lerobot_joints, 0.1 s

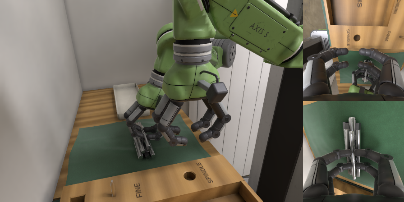R joints -39 -5 43 71 130 113 -2, 496 70 16, 36 1 -93, -93 -1 -36, 5, tips 18 -12 130, 18 9 130, -18 10 130, -18 -11 130. L joints 4 -35 85 66 110 160 -74, 426 222 95, 0 0 -100, 100 0 0, 22, tips 18 19 131, 18 -19 130, -18 -19 130, -18 19 130. Torso joints 692. Base. Camera 554 516 314, -18 -90 -40, -98 22 -5
{"right_j1.pos": -39.3, "right_j2.pos": -4.7, "right_j3.pos": 43.4, "right_j4.pos": 71.1, "right_j5.pos": 129.9, "right_j6.pos": 113.5, "right_j7.pos": -1.5, "right_grip.pos": 4, "right_thumb_x.pos": 18.4, "right_thumb_y.pos": -11.5, "right_thumb_z.pos": 129.6, "right_index_x.pos": 18.4, "right_index_y.pos": 9.4, "right_index_z.pos": 129.7, "right_middle_x.pos": -18.4, "right_middle_y.pos": 10.0, "right_middle_z.pos": 129.9, "right_ring_x.pos": -18.4, "right_ring_y.pos": -10.6, "right_ring_z.pos": 129.8, "left_j1.pos": 4.0, "left_j2.pos": -34.6, "left_j3.pos": 85.2, "left_j4.pos": 66.4, "left_j5.pos": 109.6, "left_j6.pos": 159.9, "left_j7.pos": -74.2, "left_grip.pos": 18, "left_thumb_x.pos": 18.4, "left_thumb_y.pos": 19.1, "left_thumb_z.pos": 130.6, "left_index_x.pos": 18.4, "left_index_y.pos": -19.1, "left_index_z.pos": 130.3, "left_middle_x.pos": -18.4, "left_middle_y.pos": -19.1, "left_middle_z.pos": 130.3, "left_ring_x.pos": -18.4, "left_ring_y.pos": 19.1, "left_ring_z.pos": 130.3, "t1.pos": 692.2, "forward.pos": 0.0, "left.pos": 0.0, "turn_left.pos": 0.0}

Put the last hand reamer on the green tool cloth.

{"right_j1.pos": -39.2, "right_j2.pos": -4.8, "right_j3.pos": 43.4, "right_j4.pos": 71.1, "right_j5.pos": 129.8, "right_j6.pos": 113.5, "right_j7.pos": -1.6, "right_grip.pos": 3, "right_thumb_x.pos": 18.4, "right_thumb_y.pos": -11.6, "right_thumb_z.pos": 129.6, "right_index_x.pos": 18.4, "right_index_y.pos": 9.4, "right_index_z.pos": 129.7, "right_middle_x.pos": -18.4, "right_middle_y.pos": 10.0, "right_middle_z.pos": 129.9, "right_ring_x.pos": -18.4, "right_ring_y.pos": -10.6, "right_ring_z.pos": 129.9, "left_j1.pos": 3.9, "left_j2.pos": -34.6, "left_j3.pos": 85.2, "left_j4.pos": 66.5, "left_j5.pos": 109.5, "left_j6.pos": 159.9, "left_j7.pos": -74.2, "left_grip.pos": 18, "left_thumb_x.pos": 18.4, "left_thumb_y.pos": 18.9, "left_thumb_z.pos": 130.6, "left_index_x.pos": 18.4, "left_index_y.pos": -19.6, "left_index_z.pos": 130.5, "left_middle_x.pos": -18.4, "left_middle_y.pos": -19.6, "left_middle_z.pos": 130.5, "left_ring_x.pos": -18.4, "left_ring_y.pos": 19.6, "left_ring_z.pos": 130.5, "t1.pos": 692.2, "forward.pos": 0.1, "left.pos": 0.1, "turn_left.pos": 0.0}
